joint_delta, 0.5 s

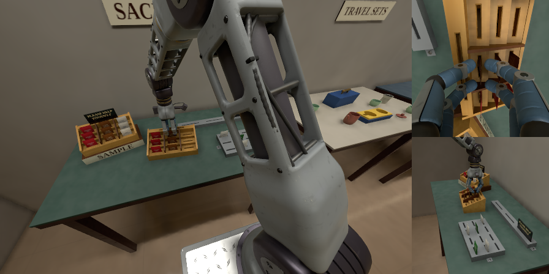R joints -19 33 97 0 49 -155, 846 192 99, 1 0 -100, -100 9 -1, 12, tips 19 -14 147, 18 14 147, -18 15 146, -18 -13 147. Torso joints 370. Camera 306 168 527, 71 -20 -68, -27 -96 0

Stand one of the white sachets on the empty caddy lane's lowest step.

R538437513500549541504t500498500i500502500m500502500r500497500
